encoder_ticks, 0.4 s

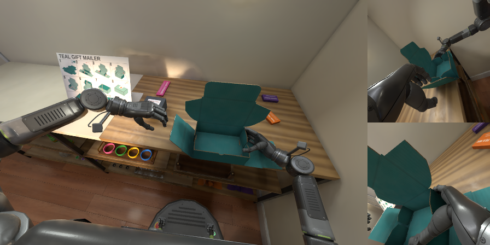R joints -3 25 10 99 100 -57 18, 429 -217 860, 6 99 -11, 99 -7 -16, 96, tips 27 -22 118, 22 118 117, 4 117 119, -13 119 115, -28 109 98. L joints 62 69 -66 116 123 -43 -53, 393 147 960, 8 -41 -91, -19 89 -41, 43, tips 15 -18 124, 21 -75 125, 4 -76 125, -12 -77 122, -27 -79 109. Torso joints 281. Base. Head 6 48. Camera 92 9 1366, 63 7 -77, 10 -99 0
2009,2338,2167,3178,3181,1398,2258,96,27,-22,118,22,118,117,4,117,119,-13,119,115,-28,109,98,2755,2828,1297,3367,3450,1556,1444,43,15,-18,124,21,-75,125,4,-76,125,-12,-77,122,-27,-79,109,281,0,0,2048,2116,2594

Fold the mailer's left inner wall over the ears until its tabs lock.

2005,2326,2171,3171,3188,1396,2230,96,15,-23,117,21,117,117,4,117,118,-13,119,115,-28,110,98,2627,2708,1357,3156,3635,1396,1096,43,15,-18,124,21,-76,125,4,-76,125,-12,-77,122,-27,-80,109,281,0,0,2048,2116,2594
